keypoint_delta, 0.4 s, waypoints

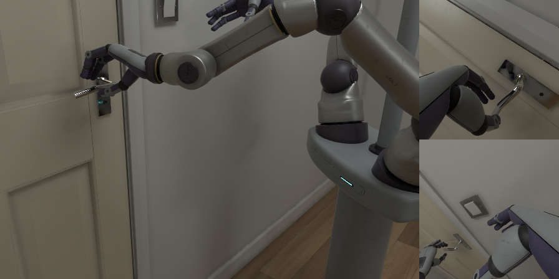R 57 118 1170, -58 44 -69, -76 1 65, 106, tips 16 -12 136, 28 115 137, 6 116 138, -18 116 134. L -253 241 918, -77 63 10, 53 72 -44, 32, tips 17 -27 137, 25 -75 138, 6 -76 138, -14 -74 134. Camera 1282, 1 38 93, 100 -2 0

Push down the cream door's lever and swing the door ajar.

R500500500500500500500500500 L481517504493491506507509495t500494500i500508500m500508500r500508500
